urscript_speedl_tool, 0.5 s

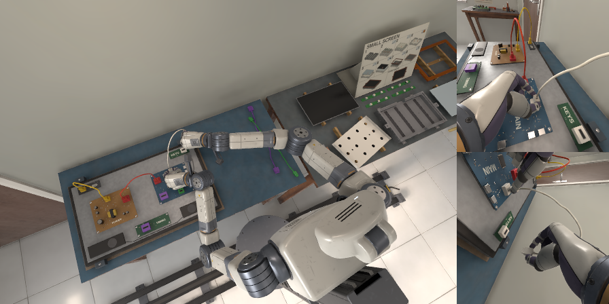R -145 1033 471, -31 68 66, -93 -6 -37, 6, tips 15 32 124, 15 62 125, 7 45 62, -10 43 56, -22 42 51. L -216 1090 324, -29 76 59, 89 0 45, 5, tips 16 -34 124, 16 -62 125, 6 -45 63, -10 -43 56, -22 -42 51. Base. Camera 1166, 4 93 36, 100 -4 0

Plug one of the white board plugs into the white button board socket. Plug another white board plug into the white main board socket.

speedl(in_tool([0.000, 0.000, 0.000, 0.00, 0.00, 0.00]), a=5) # right
rq_move(255) # right
set_thumb([0.000, 0.000, 0.000]) # right
set_index([0.000, 0.000, 0.000]) # right
set_middle([0.000, 0.000, 0.000]) # right
set_ring([0.000, 0.000, 0.000]) # right
set_little([0.000, 0.000, 0.000]) # right
speedl(in_tool([-0.007, 0.002, 0.010, -0.02, 0.01, 0.03]), a=5) # left
rq_move(255) # left
set_thumb([0.004, -0.025, -0.014]) # left
set_index([0.005, 0.023, -0.016]) # left
set_middle([0.000, 0.000, 0.000]) # left
set_ring([0.000, 0.000, 0.000]) # left
set_little([0.000, 0.000, 0.000]) # left
set_base([0.000, 0.000, 0.000])
